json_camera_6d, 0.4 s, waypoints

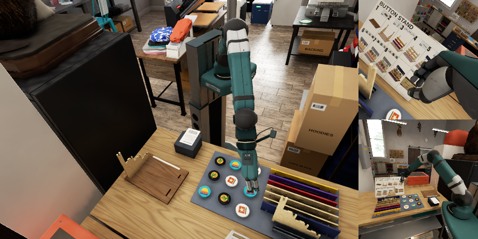R 264 228 750, 32 76 56, -32 64 -70, 11, tips 15 34 124, 24 59 125, 6 60 125. Base. Camera 1845, -13 -72 -68
{"arm": {"position": [0.264, 0.228, 0.750], "rotation": [0.895, -0.042, -0.445, -0.316, 0.644, -0.696], "gripper": 0.011, "thumb": [0.015, 0.034, 0.124], "index": [0.024, 0.059, 0.125], "middle": [0.006, 0.060, 0.125]}, "base": [0.000, 0.000, 0.000]}

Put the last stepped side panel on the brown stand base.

{"arm": {"position": [0.356, 0.245, 0.712], "rotation": [0.712, -0.129, -0.690, -0.470, 0.643, -0.604], "gripper": 0.011, "thumb": [0.015, 0.033, 0.124], "index": [0.024, 0.059, 0.125], "middle": [0.007, 0.060, 0.125]}, "base": [0.000, 0.000, 0.000]}
